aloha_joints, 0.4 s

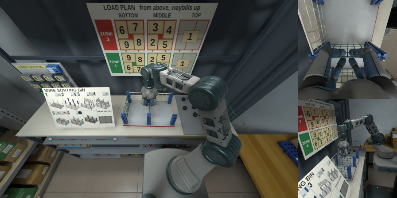R joints 59 -104 30 78 0 73 -90, 459 172 994, 0 0 -100, -70 71 0, 19, tips 0 -19 156, 19 0 157, 0 19 157, -19 0 157. Torso joints 585. Base. Camera 18 165 1553, 65 2 -76, 2 -100 0
[1.034, -1.818, 0.516, 1.357, -0.005, 1.268, -1.562, 0.12, 0.000, -0.019, 0.156, 0.019, 0.000, 0.157, 0.000, 0.019, 0.157, -0.019, 0.000, 0.157, 0.585, 0.000, 0.000, 0.000]

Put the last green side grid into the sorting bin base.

[1.066, -1.800, 0.437, 1.374, -0.005, 1.330, -1.456, 0.14, 0.000, -0.021, 0.158, 0.021, 0.000, 0.157, 0.000, 0.020, 0.157, -0.020, 0.000, 0.157, 0.585, 0.000, 0.000, 0.000]
